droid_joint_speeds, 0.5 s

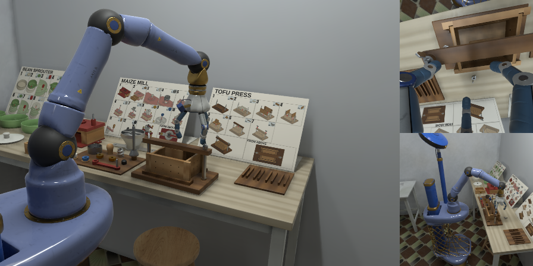R joints -2 27 -22 89 11 66 -79, 533 -116 1007, 0 0 -100, 54 84 0, 96, tips 0 -58 146, 48 28 147, -47 28 147. Torso joints 511. Base. Camera -423 -722 1363, 81 50 -29, 53 -84 4

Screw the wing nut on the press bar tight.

[0.13, 0.02, -0.01, -0.03, 0.01, 0.01, -0.14, 0.35, 0.000, 0.003, 0.002, 0.000, 0.000, 0.000, 0.000, 0.000, 0.000, 0.000, 0.000, 0.000, 0.000]
